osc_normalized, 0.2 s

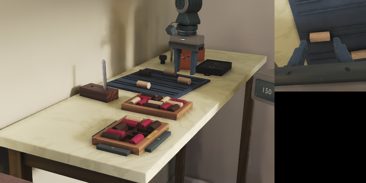R 267 -335 876, 0 0 -100, 29 -96 0, 51. Base. Camera 1238 738 1248, -56 -77 -30, -81 58 2

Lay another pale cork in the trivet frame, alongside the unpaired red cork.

[-0.001, -0.001, -0.005, 0.000, 0.000, 0.000, 0.08, 0.000, 0.000, 0.000]
